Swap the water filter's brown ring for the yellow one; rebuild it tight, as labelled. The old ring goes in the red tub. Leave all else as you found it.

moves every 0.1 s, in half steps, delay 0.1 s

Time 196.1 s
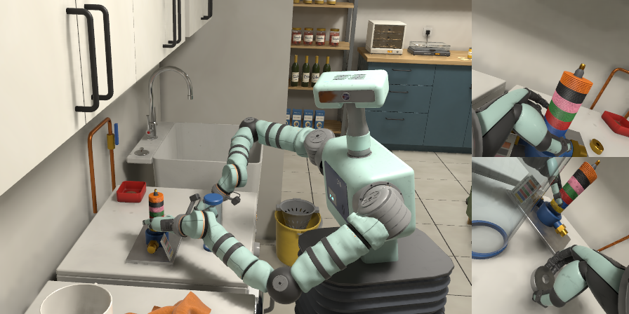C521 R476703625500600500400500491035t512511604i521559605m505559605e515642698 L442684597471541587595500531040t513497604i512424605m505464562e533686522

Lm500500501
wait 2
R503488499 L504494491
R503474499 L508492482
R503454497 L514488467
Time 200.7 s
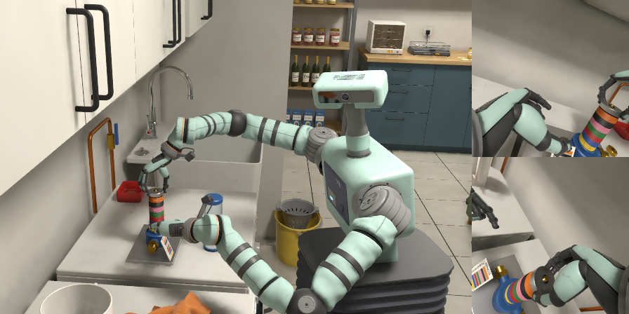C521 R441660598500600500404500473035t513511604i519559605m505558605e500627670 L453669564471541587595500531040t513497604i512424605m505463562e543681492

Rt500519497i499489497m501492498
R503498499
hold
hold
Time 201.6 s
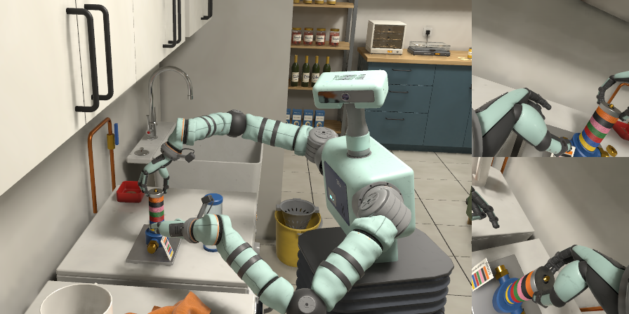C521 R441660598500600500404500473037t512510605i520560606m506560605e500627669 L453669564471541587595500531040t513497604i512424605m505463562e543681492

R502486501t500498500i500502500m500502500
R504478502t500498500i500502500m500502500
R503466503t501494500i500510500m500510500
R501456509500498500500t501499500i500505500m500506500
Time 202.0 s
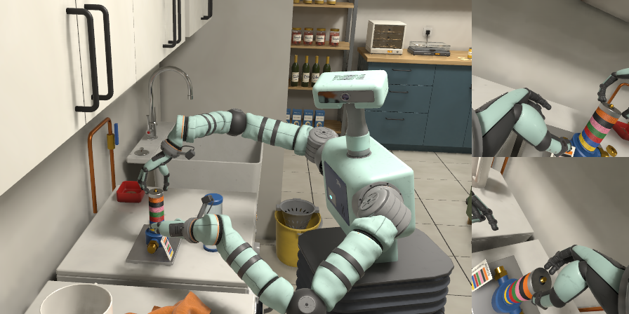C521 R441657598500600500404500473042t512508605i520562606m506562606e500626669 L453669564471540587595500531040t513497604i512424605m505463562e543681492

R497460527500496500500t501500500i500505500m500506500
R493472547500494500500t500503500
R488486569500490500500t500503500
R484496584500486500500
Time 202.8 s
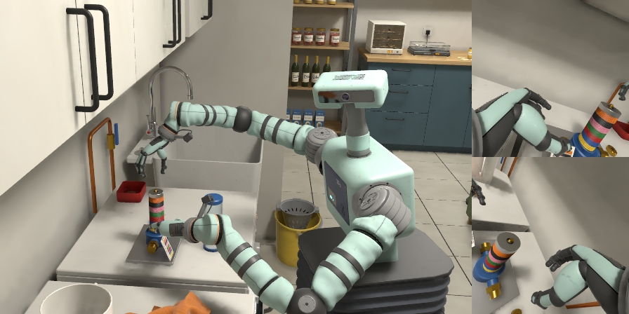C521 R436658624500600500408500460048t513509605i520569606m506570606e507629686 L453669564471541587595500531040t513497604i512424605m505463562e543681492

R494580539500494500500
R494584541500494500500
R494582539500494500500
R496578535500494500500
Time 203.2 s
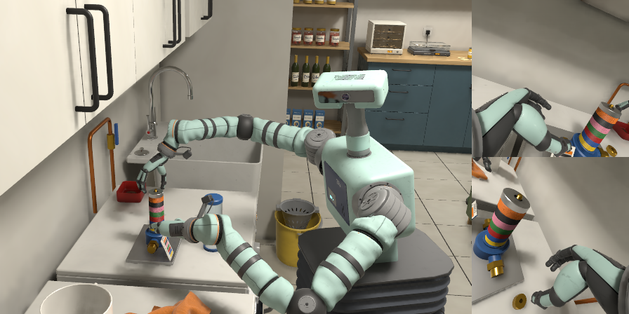C521 R434674631500600500410500456048t513509605i520569606m506570606e510637691 L453669564471541587595500531040t513497604i512424605m505463562e543681492

R497570527
R499560519500498500500
R501542509
R502522501
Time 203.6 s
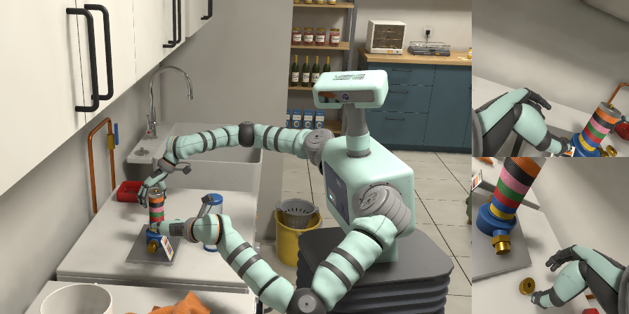C521 R433689637501600499411500454048t513509605i520569606m506570606e512644694 L453669564471541587595500531040t513497604i512424605m505463562e543681492

R503508499
Re497496497
hold
hold
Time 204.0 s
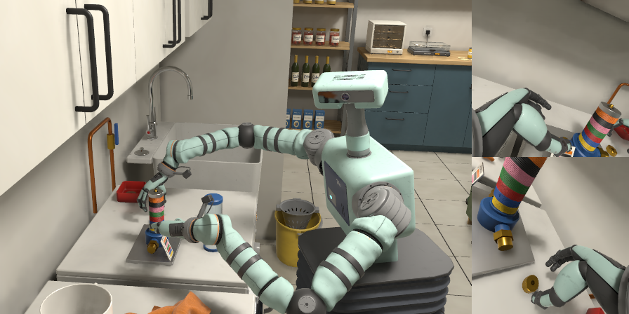C521 R433692637501600499411500454048t513509605i520569606m506570606e512645694 L453669564471541587595500531040t513497604i512424605m505463562e543681492

hold
hold
R503494499
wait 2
R503496499
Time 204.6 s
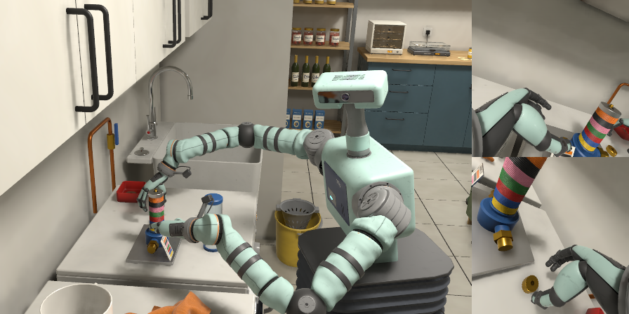C521 R433691637501600499411500454048t513509605i520569606m506570606e512645694 L453669564471541587595500531040t513497604i512424605m505463562e543681492

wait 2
R502504496m500499500
R502514496t500505499i500498499m500497499
R502526496t500502500i500499500m500497500
R502534496t500503500i500498500m500498500
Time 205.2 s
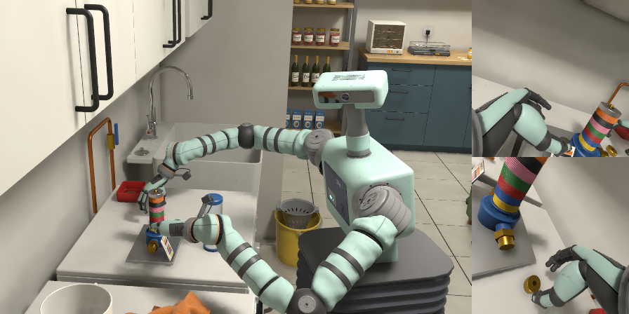C521 R433694636501600500411500454044t513511604i520568605m506568605e512646694 L453669564471541587595500531040t513497604i512424605m505463562e543681492

R503536499t500509499i500495499m500495499
R503532499t500502500i500499500m500499500
R503522499t500499500i500499500
R503510499i500501500
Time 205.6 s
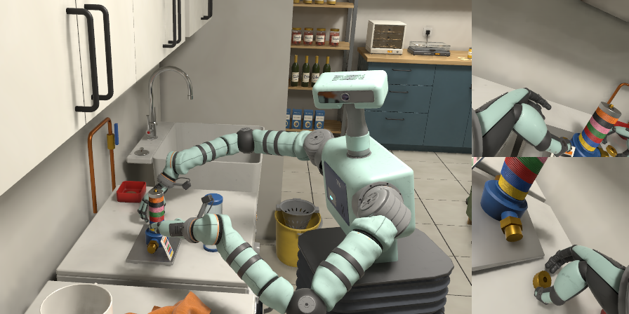C521 R433702636501600499411500454037t513516604i520565605m506565605e512650693 L453669564471541587595500531040t513497604i512424605m505463562e543681492

R503504499
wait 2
Rt500503500i500497500m500497500
Rt500505500i500495500m500495500
hold
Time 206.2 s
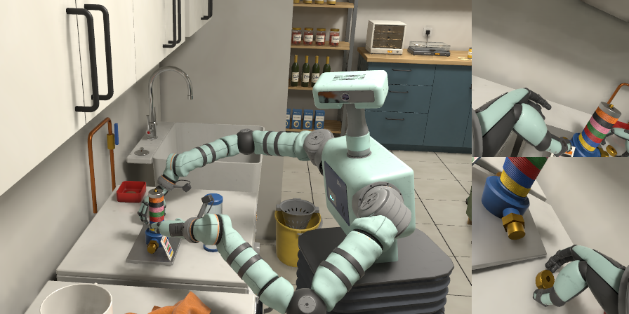C521 R433703636500600499411500454040t513513604i520565605m506565605e512651692 L453669564471541587595500531040t513497604i512424605m505463562e543681492

Rt500504500i500496500m500495500
Rt500504500i500496500m500495500
Ri500496500m500495500
Rt500504500i500496500m500495500
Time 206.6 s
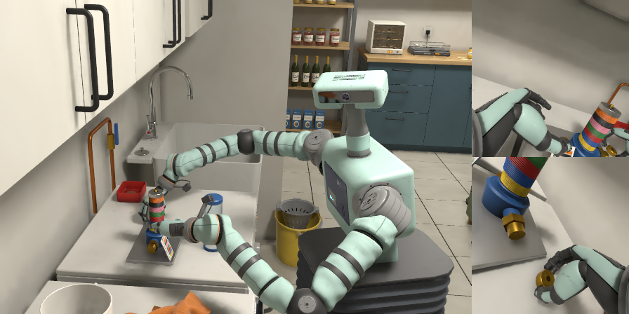C521 R433703636500600499411500454030t513517604i520559605m506559605e512651692 L453669564471541587595500531040t513497604i512424605m505463562e543681492

Rt500505500i500496500m500495500
Rt500499500i500496500m499500500
Ri500496500m500501500
Rt500508499i500498500m500497499
Rt501515497i499496499m500493498
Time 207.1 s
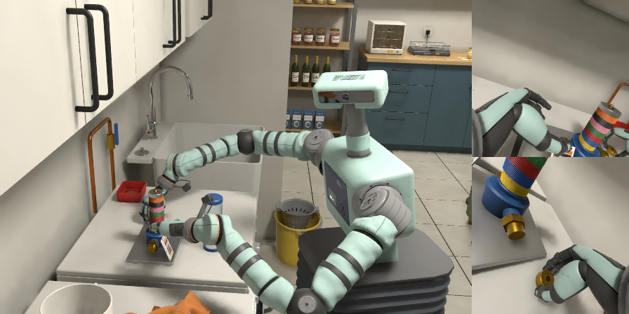C521 R433703636501600500411500454026t513517605i520555605m505556605e512651692 L453669564471541587595500531040t513497604i512424605m505463562e543681492

Rt502521495i499494498m500491497
Ri499493497
Rt502519495i499491497m499491497
hold
hold
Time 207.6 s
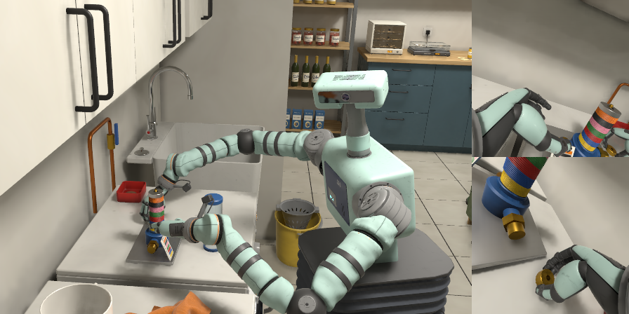C521 R433703636501600500411500454022t513520605i520555605m505555605e512651692 L453669564471541587595500531040t513497604i512424605m505463562e543681492

R503488499
R503474499
R503452499
R503434497500498500500
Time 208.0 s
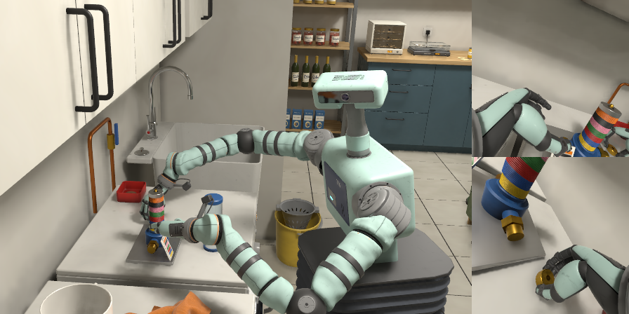C521 R433700636501600500411500454021t513521605i520555605m504554605e512649693 L453669564471541587595500531040t513497604i512424605m505463562e543681492

R505424493500492500500
R505418487502486501500
R508414475500478500500
R509410467500470500500
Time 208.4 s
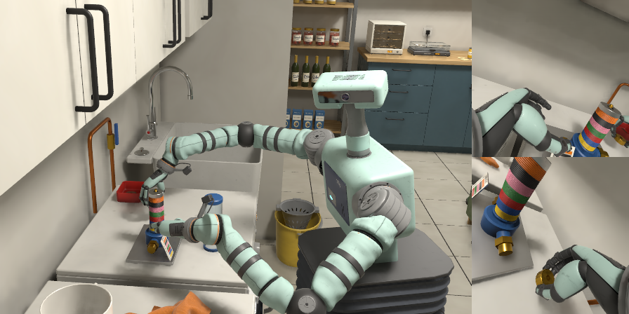C521 R433686635500600500414500449021t513521605i520555605m504554605e511643693 L453669564471541587595500531040t513497604i512424605m505463562e543681492

R510410465500464500500
R511410463500464500500
R511408463500464500500
R512408462500462500500
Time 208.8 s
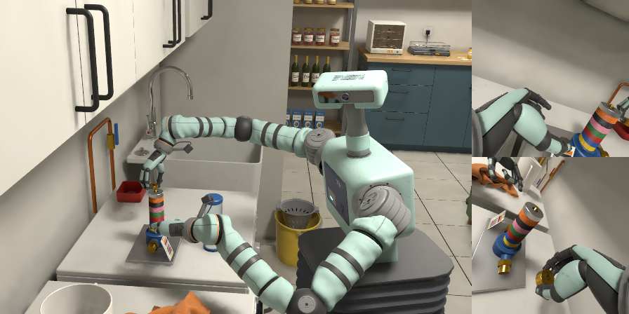C521 R435667628500600500430500429021t513521605i520555605m504554605e508637688 L453669564471541587595500531040t513497604i512424605m505463562e543681492

R513420460500460500500
R513436453500458500500
R515462443500454500500
R518482436500448500500
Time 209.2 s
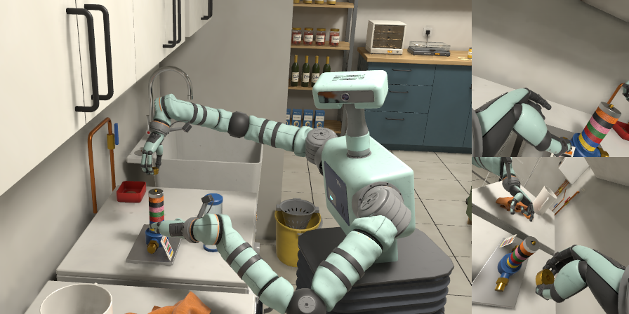C521 R437650618500600500455500411021t513521605i520555605m504554605e503630678 L453669564471541587595500531040t513497604i512424605m505463562e543681492

R520496432500442500500
R520504432500442500500
R516508442500444500500
R514510456500448500500
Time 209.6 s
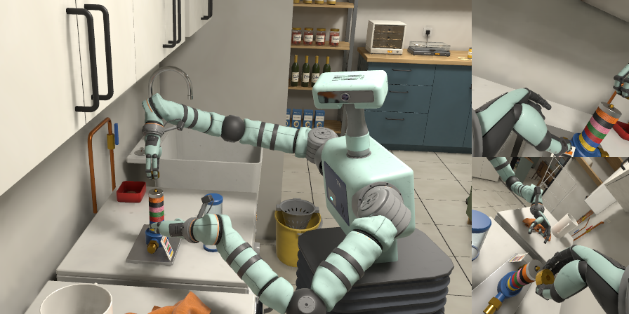C521 R440649604501600500496500400021t513521605i520555605m504554605e498630661 L453669564471541587595500531040t513497604i512424605m505463562e543681492

R511510474500462500500
R508506490500476500500
R506502500499488502500
hold
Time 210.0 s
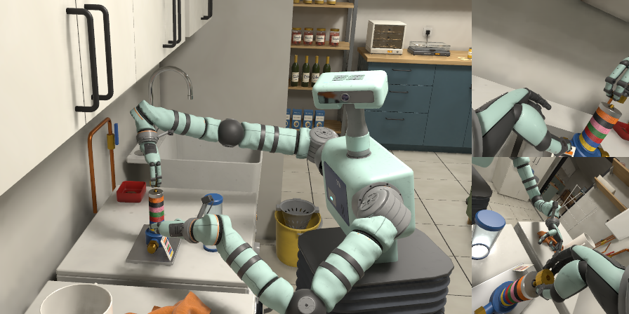C521 R442651597501600500526500404021t513521605i520555605m504554605e497628646 L453669564471540587595500531040t513497604i512424605m505463562e543681492

hold
hold
hold
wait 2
R507498503
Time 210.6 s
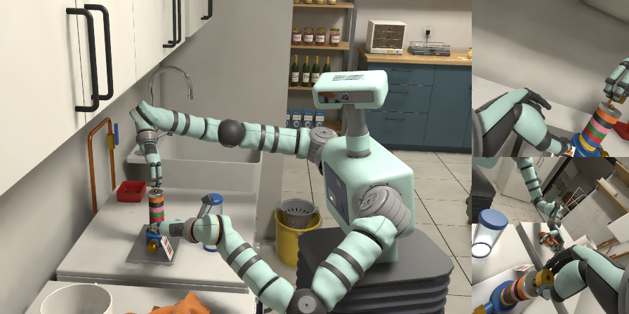C521 R442652597500600500528500404021t513521605i520555605m504554605e497628646 L453669564471540587595500531040t513497604i512424605m505463562e543681492

hold
R507498503
hold
hold
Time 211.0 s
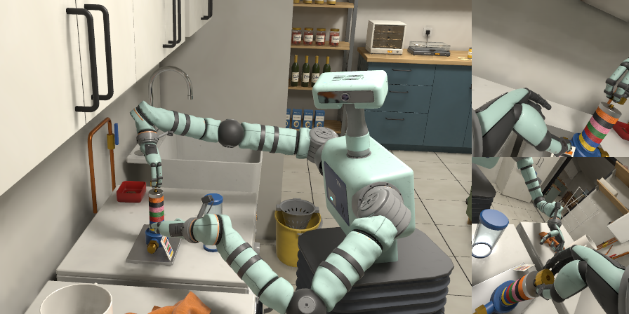C521 R442652598500600500528500404021t513521605i520555605m504554605e497628647 L453669564471540587595500531040t513497604i512424605m505463562e543681492

hold
Rt502521493i498489496m501490496
R506498500t502522493
R506502500i498488497
R506506500
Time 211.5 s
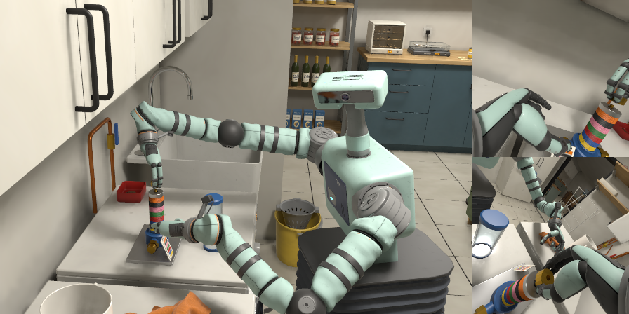C521 R442652597500600500527500404021t513521605i520555605m506555605e497629647 L453669564471540587595500531040t513497604i512424605m505463562e543681492

R506510502
R506512502i497488496
R506508502
R506504500
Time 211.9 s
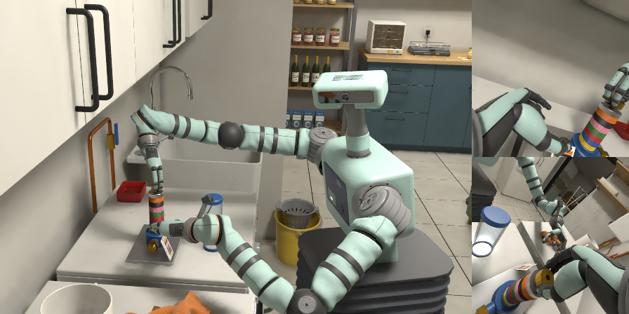C521 R442655597500600500528500404021t513521605i520554605m506555605e497631649 L453669564471540587595500531040t513497604i512424605m505463562e543681492

hold
hold
hold
hold
R502502501501522498500
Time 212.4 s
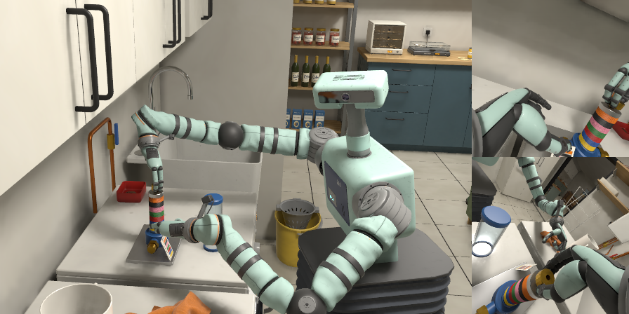C521 R443655597500600500527500404021t512521605i519554605m506554605e497631649 L453669564471540587595500531040t513497604i512424605m505463562e543681492

R502502501501548498500
R503502503500572500500
R501502503500592500500e512520579
R501502503500600500500
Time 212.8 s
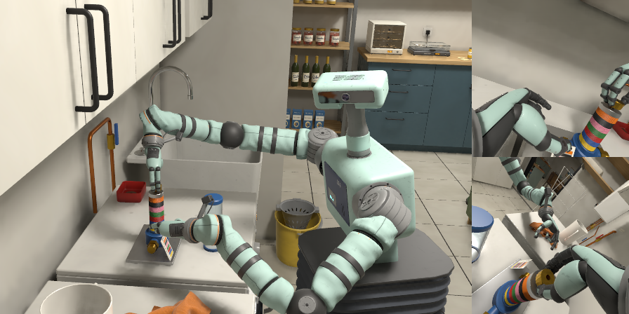C521 R442655597500600501486501401021t512521604i519554605m506555605e498635664 L453669564471540587595500531040t513497604i512424605m505463562e543681492

R502502501497602501500
R502502501497602501500
R502502501498602499500
R502502501500602500500
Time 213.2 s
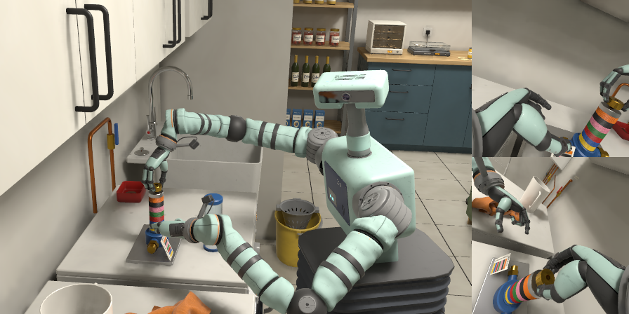C521 R442655597500600500427500431021t511521604i519554605m506555605e500631671 L453669564471540587595500531040t513497604i512424605m505463562e543681492

R501502503500602500500t504522493m499489496
R503502503500602500500
R503504503500602500500
R503504503500602500500
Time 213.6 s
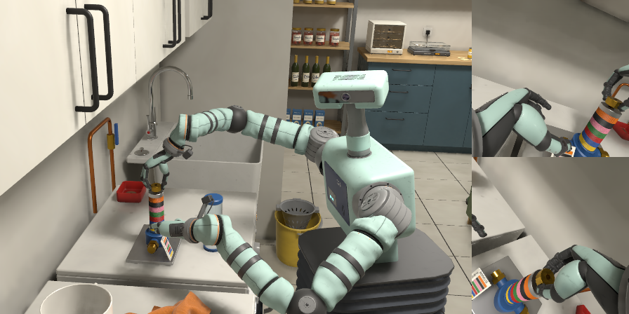C521 R442655597501600499400501501021t513521604i519555605m506555605e500621664 L453669564471540587595500531040t513497604i512424605m505463562e543681492

R502504505503602499500
R500504504503604499500
R501502503502596501500
R503498503502560501500
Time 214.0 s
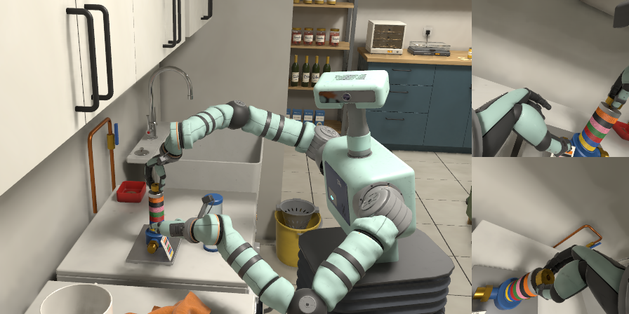C521 R442655598501600499429501571021t513521604i519554605m505554605e501612644 L453669564471540587595500531040t513497604i512424605m505463562e543681492

R503492503
R503492503500504500500
hold
hold
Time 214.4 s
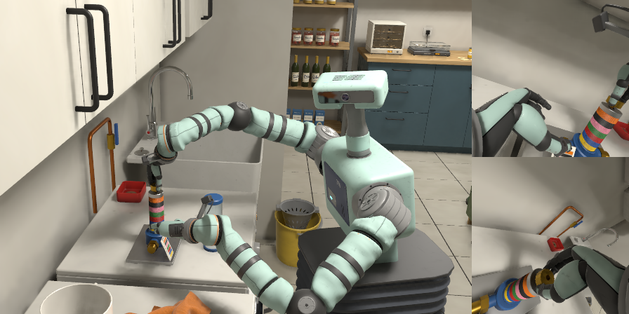C521 R442655598500600500450500587021t513521605i519555605m505554605e502610636 L453669564471540587595500531040t513497604i512424605m505463562e543681492

R504496502
hold
hold
hold
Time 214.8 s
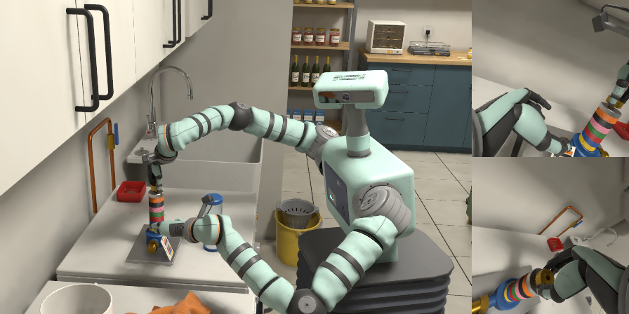C521 R442655598500600500450500587021t513521605i519555605m505554605e502610636 L453669563471540587595500531040t513497604i512424605m505463562e543681492

R501496503
hold
hold
hold
R504494502
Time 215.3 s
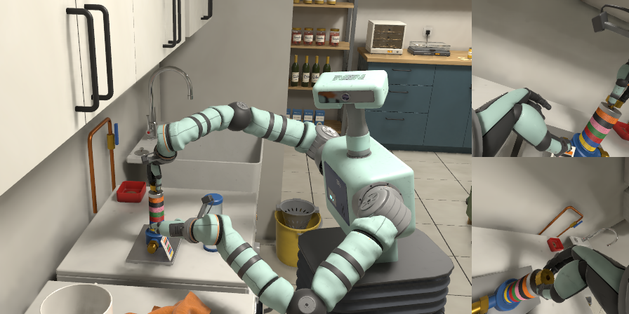C521 R442654598500600500450500587021t513521605i519555605m505554605e502611635 L453669564471540587595500531040t513497604i512424605m505463562e543681492

R504490502500498500500
R503486503500484500500
R503484503499468502500
R503490503499446502500
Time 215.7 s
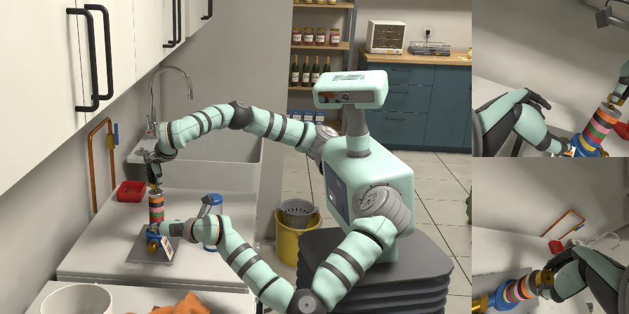C521 R442653598500600500443500582021t513521605i519555605m505554605e502610637 L453669563471540587595500531040t513497604i512424605m505463562e543681492

R503494503500426500500
R503494503500416500500
R503496503500412500500
R504496502498412499500
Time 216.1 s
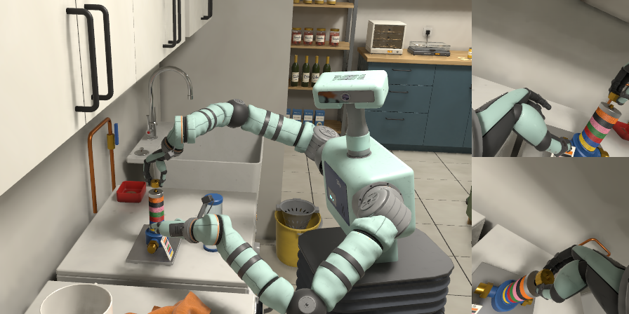C521 R442652598500600500408500539021t513521605i519555605m505554605e500613653 L453669564471540587595500531040t513497604i512424605m505463562e543681492

R504496502498412499500
R502498501500412500500
R502498501500414500500
R502498501498414499500t501522493
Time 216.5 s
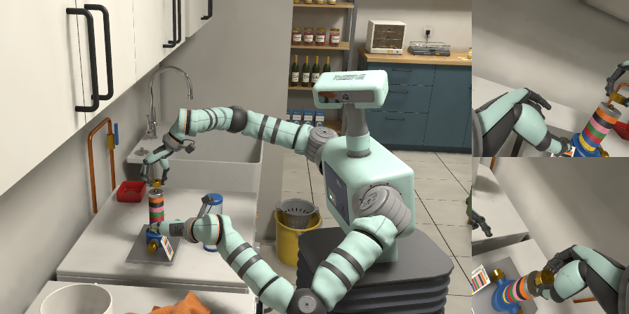C521 R442652598500600501406500465021t513521605i519555605m505554605e500625669 L453669564471541587595500531040t513497604i512424605m505463562e543681492

R502498501498412499500
R502498501500412500500
R504500502500412500500
R504500500500410500500
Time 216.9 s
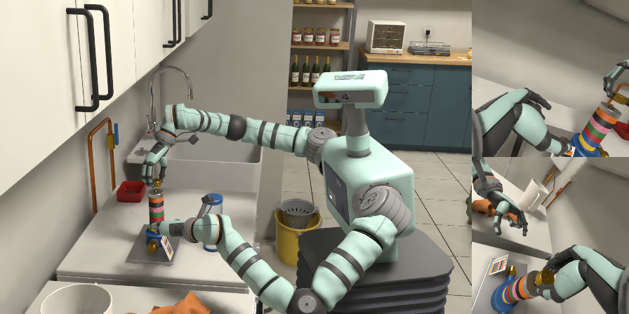C521 R442652598500600500448500414021t512521604i519555605m505554605e499632669 L453669564471541587595500531040t513497604i512424605m505463562e543681492

R503498499500412500500
R503498499500414500500
R505496498500420500500
R505496498502440501500
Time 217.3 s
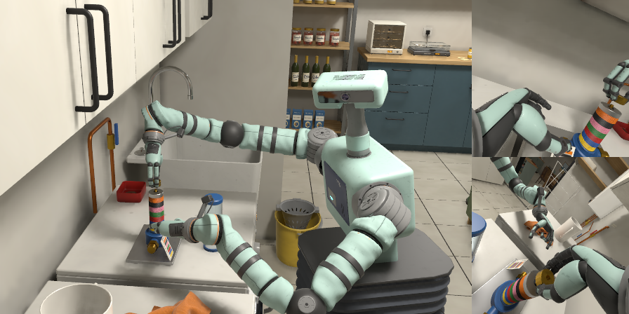C521 R442652598501600499503499400021t512521604i519555605m505554605e497633659 L453669564471541587595500531040t513497604i512424605m505463562e543681492

R504496500502462501500
R506498502502482501500
hold
R506496502
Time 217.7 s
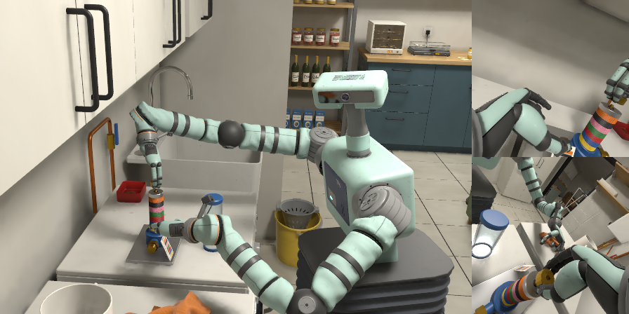C521 R442652597501600500528500404021t512521604i519555605m505554605e497629646 L453669564471540587595500531040t513497604i512424605m505463562e543681492

hold
hold
hold
hold
R508496501
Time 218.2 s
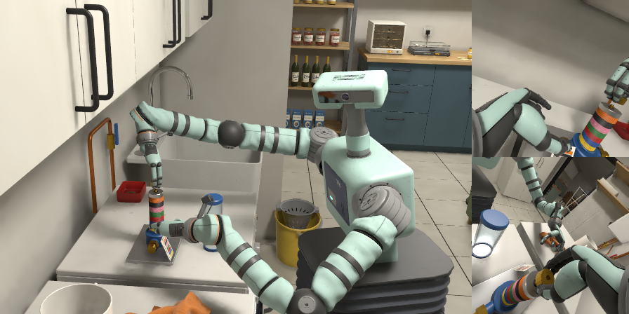C521 R442652597500600500528500404021t512521604i519555605m505554605e497629646 L453669564471540587595500531040t513497604i512424605m505463562e543681492

hold
hold
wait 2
R506498500
R507502499
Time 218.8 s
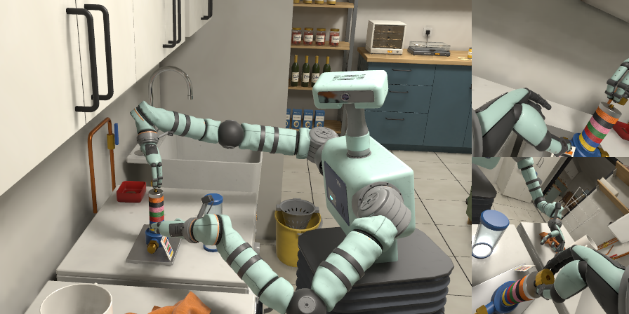C521 R442652597500600500528500404021t512521604i519555605m505554605e497629647 L453669564471540587595500531040t513497604i512424605m505463562e543681492

R506508500
R506510502
R504512502
R504508502
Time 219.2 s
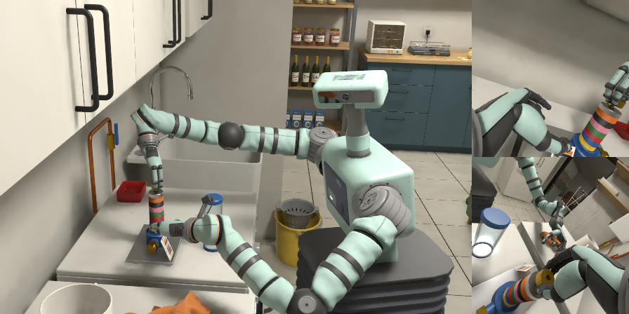C521 R442655597500600500528500404021t512521604i519555605m505554605e497631648 L453669564471541587595500531040t513497604i512424605m505463562e543681492

R506504500
hold
hold
hold
